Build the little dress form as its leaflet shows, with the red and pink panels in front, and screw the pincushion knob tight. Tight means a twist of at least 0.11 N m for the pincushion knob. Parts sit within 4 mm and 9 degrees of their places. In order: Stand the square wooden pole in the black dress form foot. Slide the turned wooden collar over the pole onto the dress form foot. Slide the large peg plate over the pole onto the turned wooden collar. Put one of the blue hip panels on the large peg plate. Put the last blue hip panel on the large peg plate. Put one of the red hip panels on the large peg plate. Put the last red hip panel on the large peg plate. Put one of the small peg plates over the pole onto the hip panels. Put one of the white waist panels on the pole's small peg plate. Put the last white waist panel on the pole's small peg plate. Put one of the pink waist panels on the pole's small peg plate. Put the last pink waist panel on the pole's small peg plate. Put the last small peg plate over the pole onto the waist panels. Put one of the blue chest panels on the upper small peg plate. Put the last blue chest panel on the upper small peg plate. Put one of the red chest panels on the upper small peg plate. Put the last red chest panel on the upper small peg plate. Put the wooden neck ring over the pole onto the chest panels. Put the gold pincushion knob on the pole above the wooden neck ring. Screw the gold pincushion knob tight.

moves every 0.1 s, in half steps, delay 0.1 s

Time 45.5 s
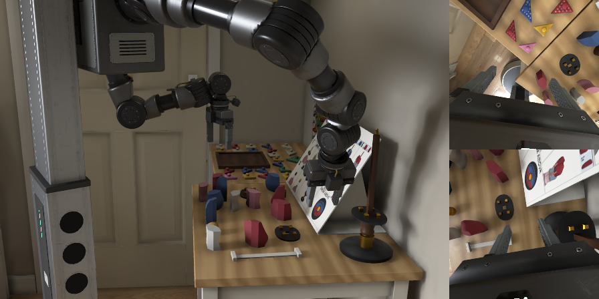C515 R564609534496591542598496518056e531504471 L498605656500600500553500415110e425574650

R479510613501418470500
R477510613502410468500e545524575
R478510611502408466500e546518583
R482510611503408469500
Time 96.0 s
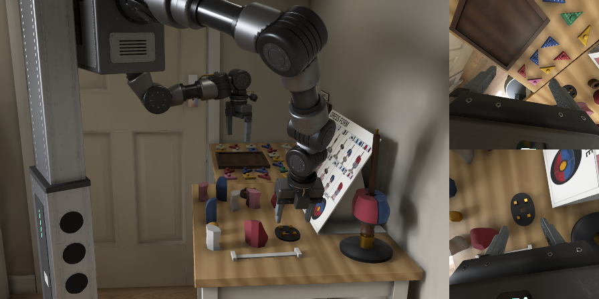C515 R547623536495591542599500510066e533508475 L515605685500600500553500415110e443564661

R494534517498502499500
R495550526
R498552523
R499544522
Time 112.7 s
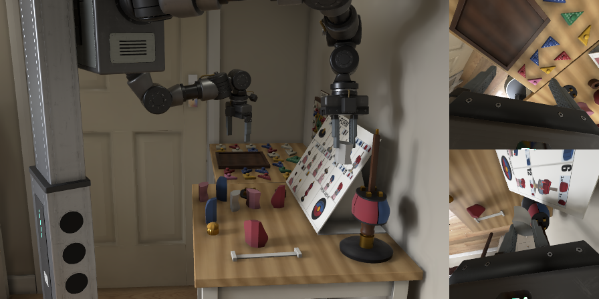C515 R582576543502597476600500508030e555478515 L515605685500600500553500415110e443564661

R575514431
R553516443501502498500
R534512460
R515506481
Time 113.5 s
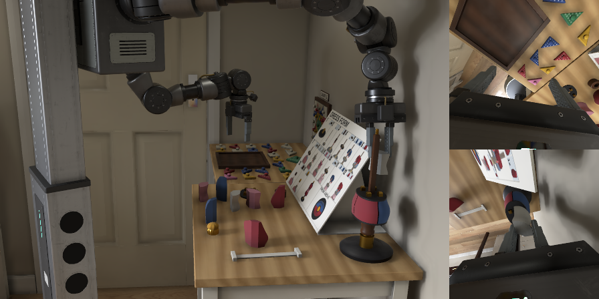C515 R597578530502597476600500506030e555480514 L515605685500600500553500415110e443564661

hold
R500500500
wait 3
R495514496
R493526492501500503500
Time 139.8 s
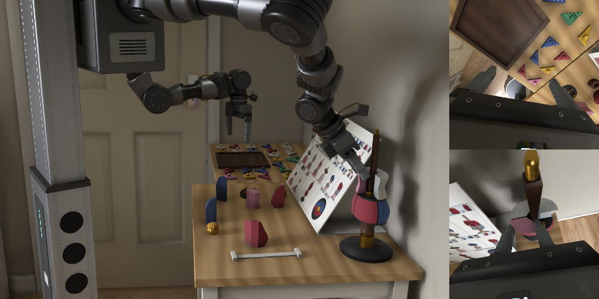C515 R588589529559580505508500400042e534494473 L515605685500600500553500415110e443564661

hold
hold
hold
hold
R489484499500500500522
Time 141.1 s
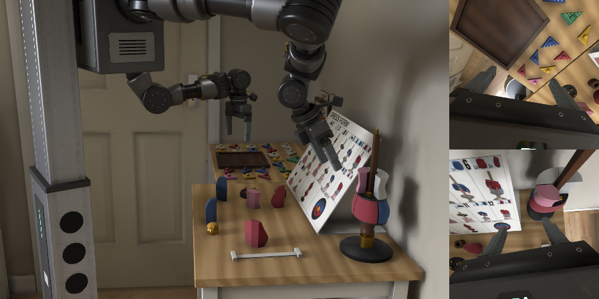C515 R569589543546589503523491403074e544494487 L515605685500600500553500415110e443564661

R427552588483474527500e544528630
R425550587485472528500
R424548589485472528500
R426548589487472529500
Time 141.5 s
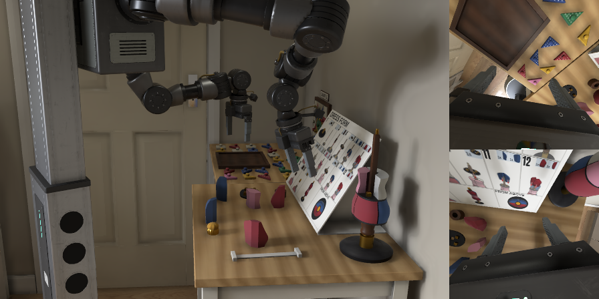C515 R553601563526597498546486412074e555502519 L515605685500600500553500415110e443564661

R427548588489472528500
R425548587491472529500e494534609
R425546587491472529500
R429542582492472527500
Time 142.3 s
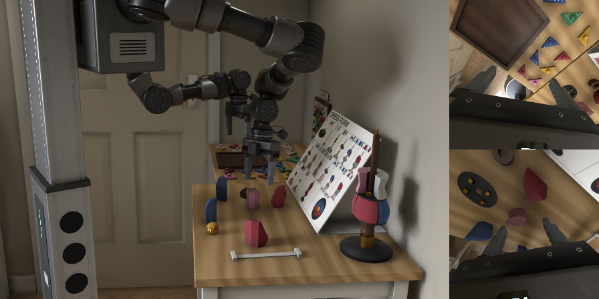C515 R528617593495599489575497434074e551515554 L515605685500600500553500415110e443564661

R491506509500496504500
hold
hold
R500500500
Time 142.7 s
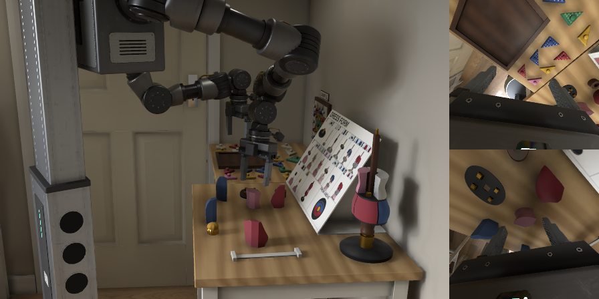C515 R526619596491599489578500437074e549516556 L515605685500600500553500415110e443564661

hold
hold
hold
hold
R501500498
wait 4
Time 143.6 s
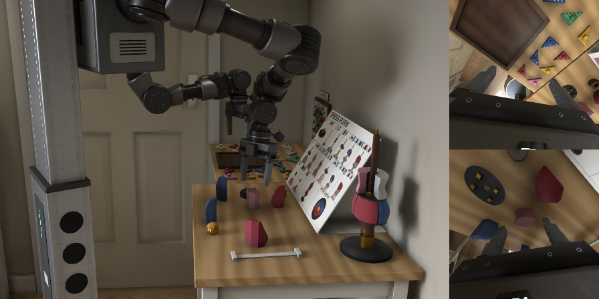C515 R526619596491599489578500437074e549516556 L515605685500600500553500415110e443564661

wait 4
R499516497
R499532497
R497536497500498500500
R497530497
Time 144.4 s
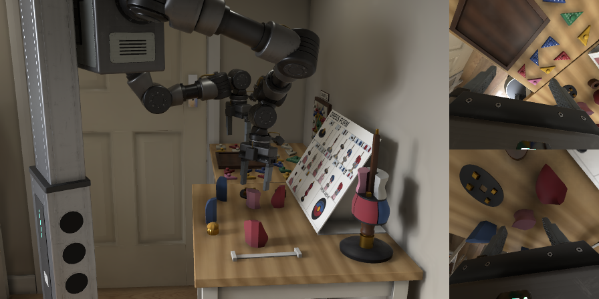C515 R526623595491599489578500437074e549519556 L515605685500600500553500415110e443564661

hold
R498506499
hold
hold
R500500500500500500478
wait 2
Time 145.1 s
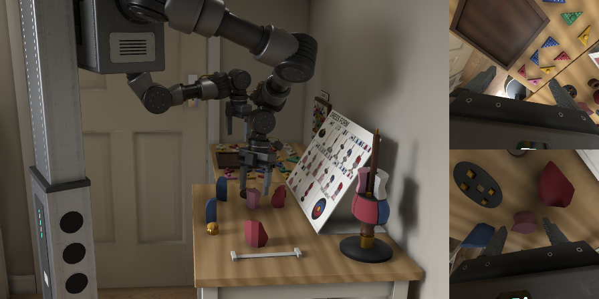C515 R526626595491599489578500438074e547521556 L515605685500600500553500415110e443564661

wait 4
R500500500500500500497
R500500500500500500497
hold
hold
R500482500
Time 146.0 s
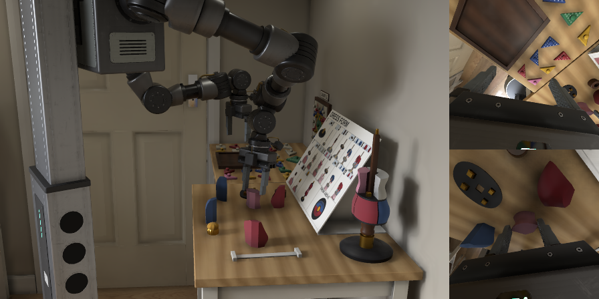C515 R526626595491599489578500438054e548521556 L515605685500600500553500415110e443564661

R502464495501496498500e513470495
R518448471504472500500
R534444441506444501500
R548446419508422502500
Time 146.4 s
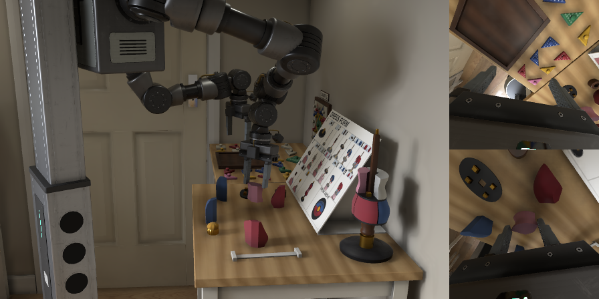C515 R528618592493599490586501448054e550516554 L515605685500600500553500415110e443564661

R552454410510412502500
R554458406510408502500e520438399
R555458404509408500500
R556458407507406499500
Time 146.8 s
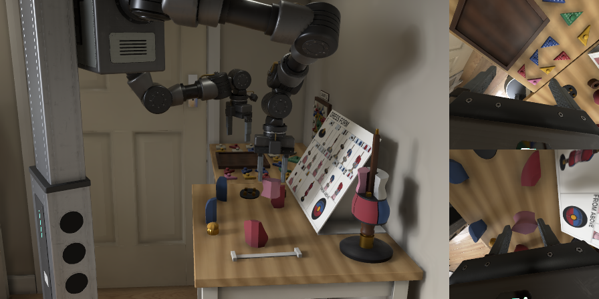C515 R538609573497600493600503507054e556504535 L515605685500600500553500415110e443564661

R554458406505406498500e489462374
R554458406505406498500
R555460404506406496500
R554460406504406495500e459476378
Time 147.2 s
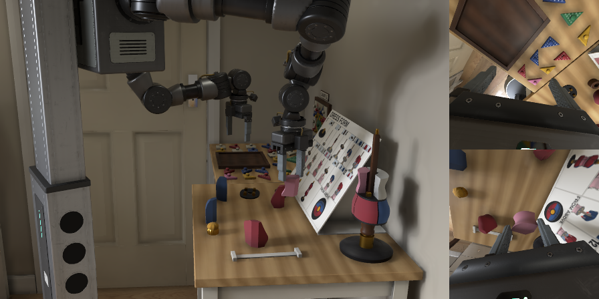C515 R549600554502600498575500566054e554495511 L515605685500600500553500415110e443564661

R553458408502406495500
R556458407501408494500
R558458408502406492500
R564458413501406489500
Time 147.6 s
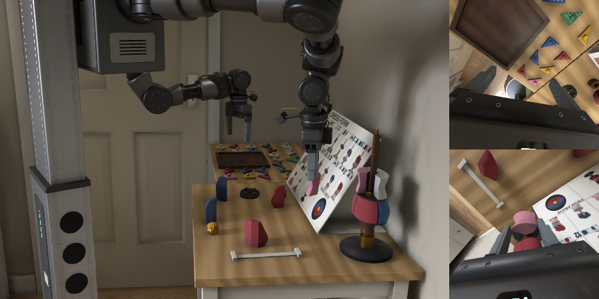C515 R560592535505600502520497598054e545489487 L515605685500600500553500415110e443564661

R571458422501406489500
R575460433498412490500
R569466446498424490500
R552476462497444492500
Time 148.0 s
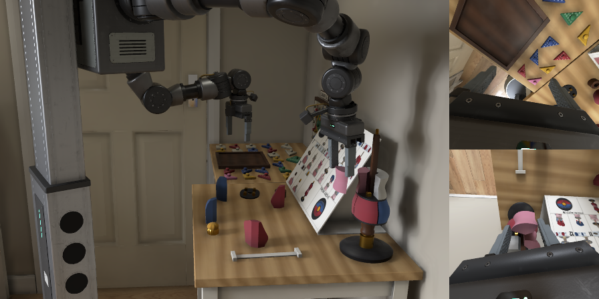C515 R574584520509599507458497591054e535486473 L515605685500600500553500415110e443564661

R532484477498464495500
R519490487499480497500
R510494493499490497500
R503498497
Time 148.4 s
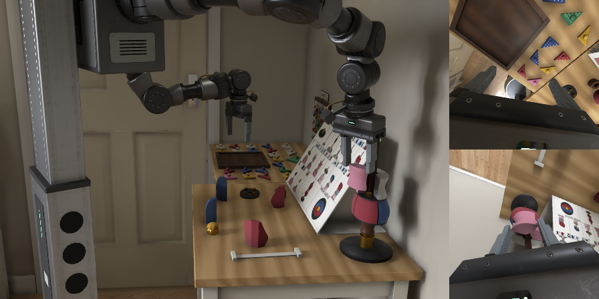C515 R581581515510599509438500579054e534485471 L515605685500600500553500415110e443564661

hold
hold
hold
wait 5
R515504505501498498500e511492514 Le501500498
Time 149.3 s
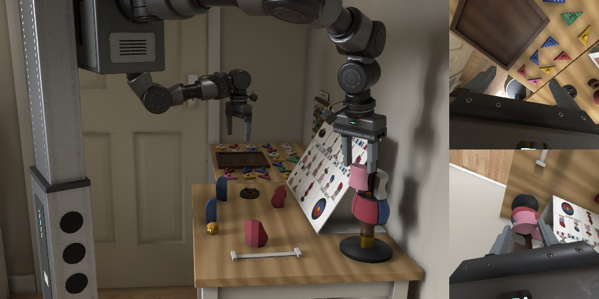C515 R581581515511599508438500578054e533485471 L515605685500600500553500415110e443564661

R529508509e520494524
R536508512e523502526
R530510511e516510523
R517508506e509510513
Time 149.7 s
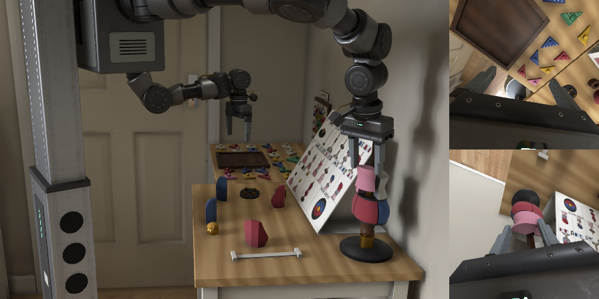C515 R586582516511599509437500578054e537485475 L515605685500600500553500415110e443564661

R506508501
R500508500
R497510501
R500508500
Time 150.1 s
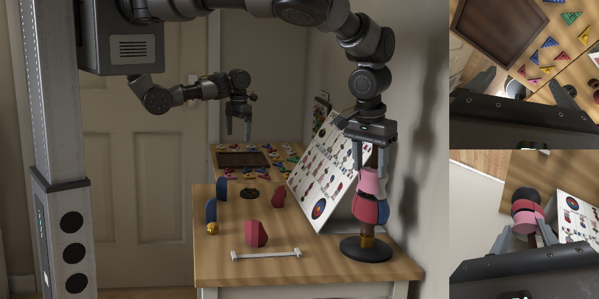C515 R588584517511599509437500578054e538486477 L515605685500600500553500415110e443565661

R500508500
hold
hold
hold
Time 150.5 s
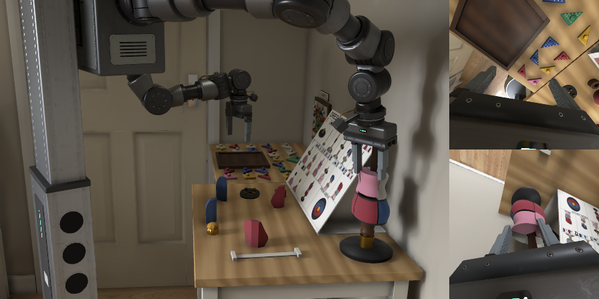C515 R588586517511599509437500578054e538487477 L515605685500600500553500415110e443565661

R500500500501500498510
hold
hold
hold
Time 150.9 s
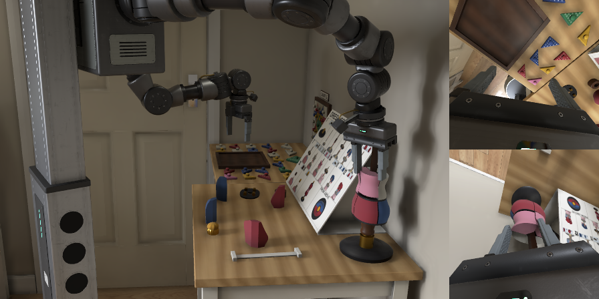C515 R588586517512599509437501578064e538487477 L515605685500600500553500415110e443565661

hold
hold
R496480500
R489464504
R469468530
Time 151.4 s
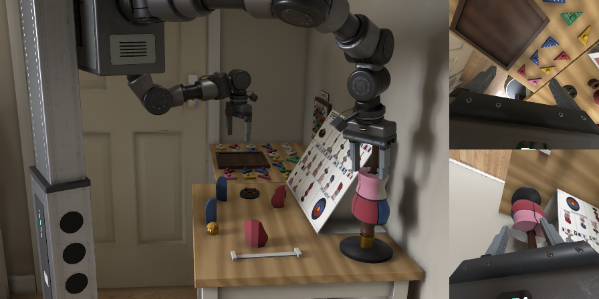C515 R587583517512599509437501577064e538486476 L515605685500600500553500415110e443565661

R445490558
R430510580499498502500
R425522591
R424530593500496500500e534504546
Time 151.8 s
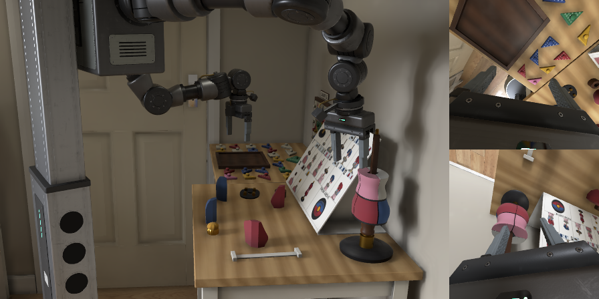C515 R576582529512599509436501577064e538486476 L515605685500600500553500415110e443565661

R426530594500494500500
R429534593502488501500
R431540594502484501500
R434544595502478501500
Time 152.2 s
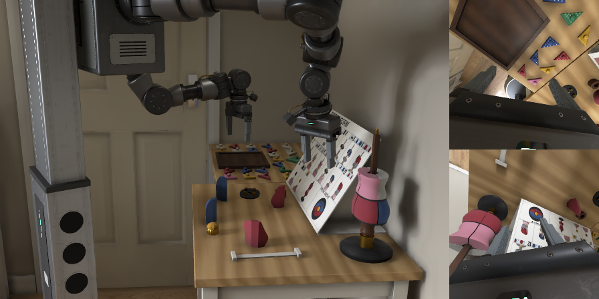C515 R562589548512599510432501573064e545488488 L515605685500600500553500415110e443565661

R441546596504474502500e535532586
R443550597504470500500e532534589
R443550597504468500500
R443550595504468500500
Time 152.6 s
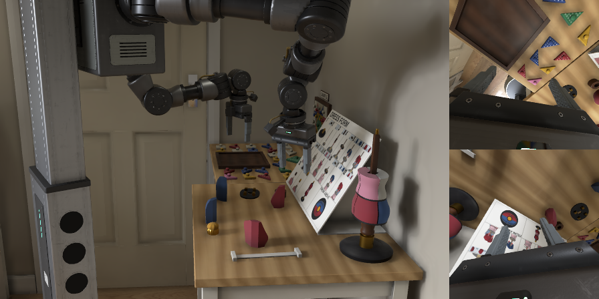C515 R550599567509599513420500559064e553494505 L515605685500600500553500415110e443565661

R443550597505470498500
R441550596505470498500
R443548597505470498500e498546600
R443550597505470498500
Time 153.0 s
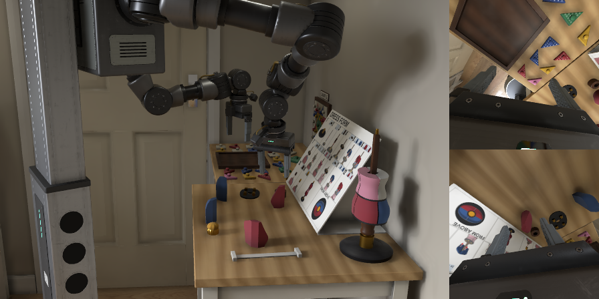C515 R538609587507598518409499541064e555504525 L515605685500600500553500415110e443565661

R443550597505470498500
R446548590505470498500
R453540580503474497500
R464530560503482497500
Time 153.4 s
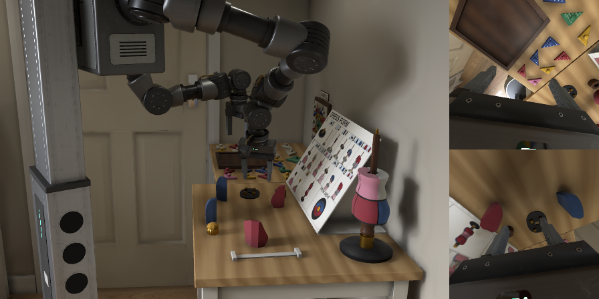C515 R528619606504597522402499521064e553514545 L515605685500600500553500415110e443565661

R475518539503488497500
R488510521503492499500
R493506510
R498502504
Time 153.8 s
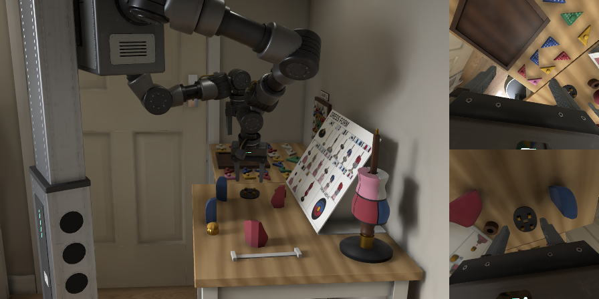C515 R523623614503597524401500512064e549519554 L515605685500600500553500415110e443565661

hold
hold
hold
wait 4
R500518504500500500491
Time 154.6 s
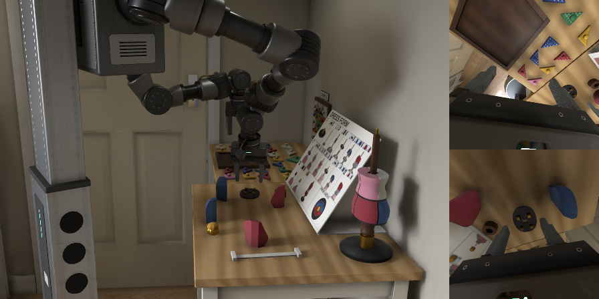C515 R523623614503597524401500512064e549519554 L515605685500600500553500415110e443565661

R503536508
R502550510e484528517
R502550514
R499544511
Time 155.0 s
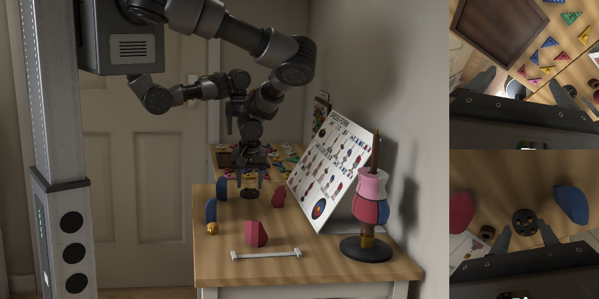C515 R523630616503597524401500512055e547523556 L515605685500600500553500415110e443565661

R501530507
R500514504
hold
hold
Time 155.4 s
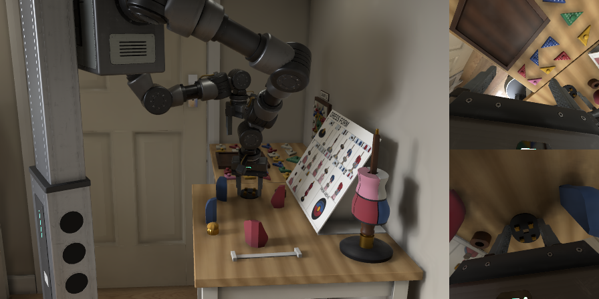C515 R524636617503597524401500512055e545527558 L515605685500600500553500415110e443565661

hold
R500500500500500500475
hold
hold
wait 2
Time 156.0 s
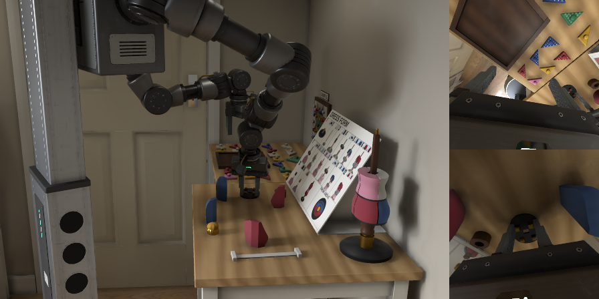C515 R524636617503597524401500512037e545527558 L515605685500600500553500415110e443565661

hold
hold
R498500499500500500490
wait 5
R500482500
R504460495
R518438475500498500500
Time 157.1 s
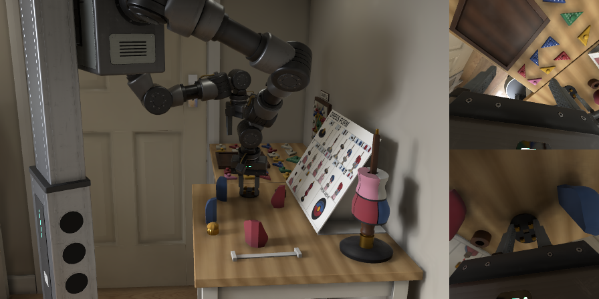C515 R524632617503597524401500512037e546525557 L515605685500600500553500415110e443565661

R530428448500496500500
R544426428500496500500
R549430417500496500500
R550434415500496500500
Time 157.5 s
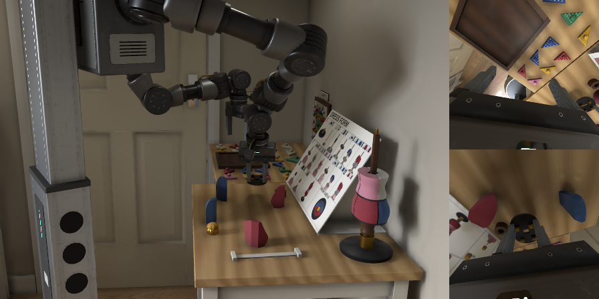C515 R531618604503597524400500510037e553513542 L515605685500600500553500415110e443565661

R549434417500494500500e520432404
R551434418
R551434418499496502500
R550434415497494501500
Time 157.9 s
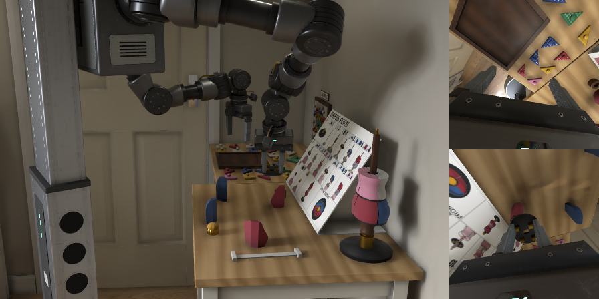C515 R540606589502597525400500507037e556503527 L515605685500600500553500415110e443565661

R550434415
R552432416500496500500
R550434420500496500500
R551432418500494500500e463464402
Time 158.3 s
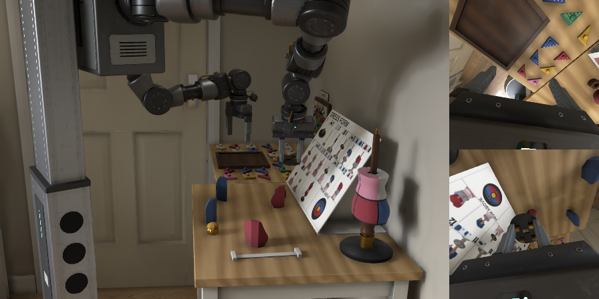C515 R550592572501597524400500504037e553491506 L515605685500600500553500415110e443565661

R551434418500494500500
R552434416500496500500
R550434415498496499500
R552432416498496499500
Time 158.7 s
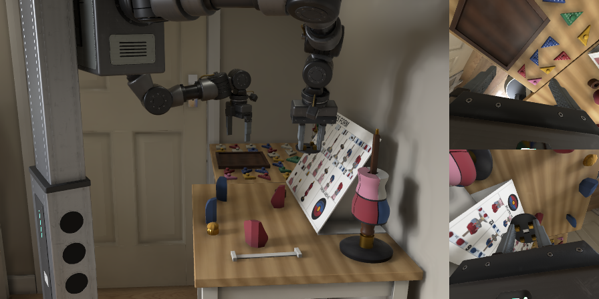C515 R562577552500597525400500500037e542483483 L515605685500600500553500415110e443565661

R550434420497494501500
R551432418
R551434418500496500500
R548438423500496500500
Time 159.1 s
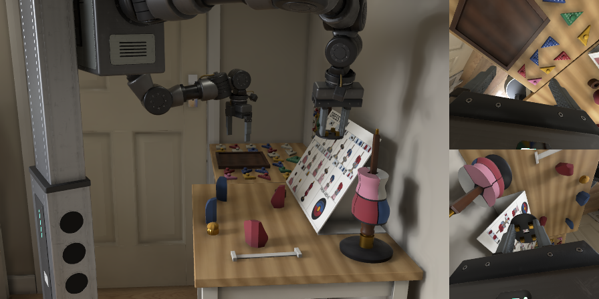C515 R572563536499597525400500496037e535481473 L515605685500600500553500415110e443565661

R543446430498496499500e483480484
R532460449
R523472469498498499500
R512486483
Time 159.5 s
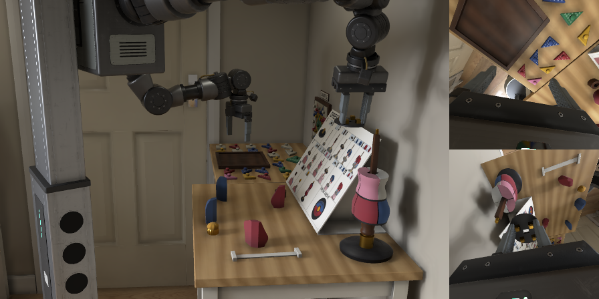C515 R578555524499597525400500494037e532478470 L515605685500600500553500415110e443565661

R506492492
hold
R501498498
hold
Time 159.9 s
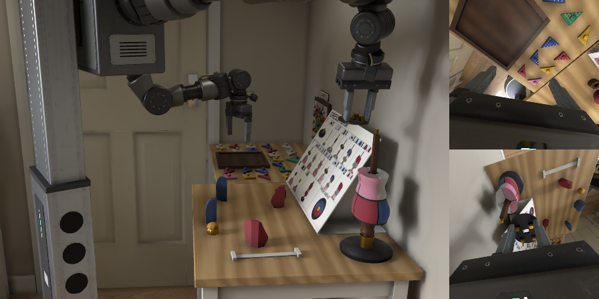C515 R579554523499597524400500494037e532478470 L515605685500600500553500415110e443565661

hold
hold
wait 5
R515502496
R531504490
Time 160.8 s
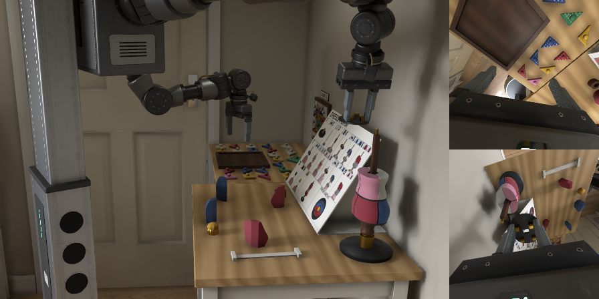C515 R579554523499597524400500494037e532478470 L515605685500600500553500415110e443565661

R546508481
R554508478
R549506480
R534506487
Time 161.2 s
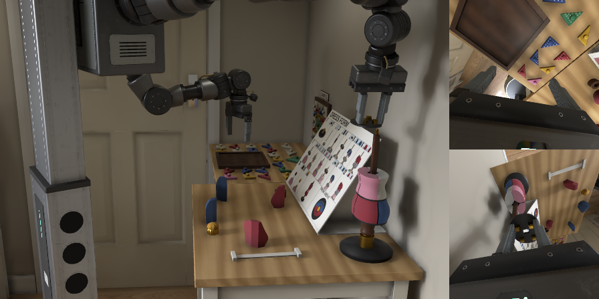C515 R587555520498597524400500494037e536477475 L515605685500600500553500415110e443565661

R519508493
R505512498
R498518499
R498518499
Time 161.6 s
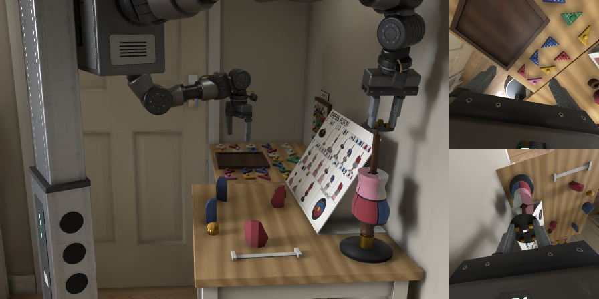C515 R592557518499597524400500494037e538477478 L515605685500600500553500415110e443565661

R500516500
R500514500
R500512500
R499508502
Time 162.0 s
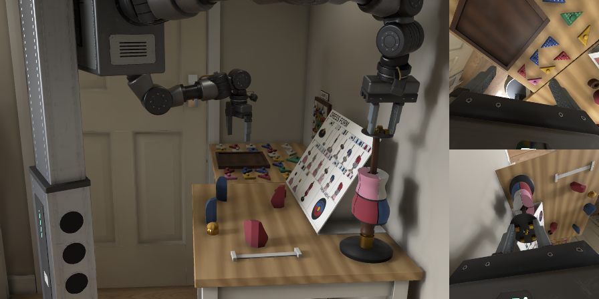C515 R592561518499597524400500494037e538478478 L515605685500600500553500415110e443565661

R497506501
R498502499499498502500
hold
R500498500500500500500
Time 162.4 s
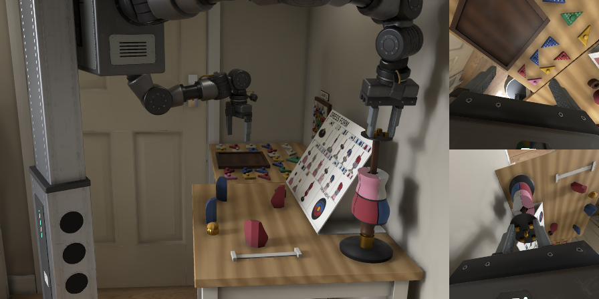C515 R592562518498597524400500493037e539478478 L515605685500600500553500415110e443565661

hold
hold
R500514500
R500532500
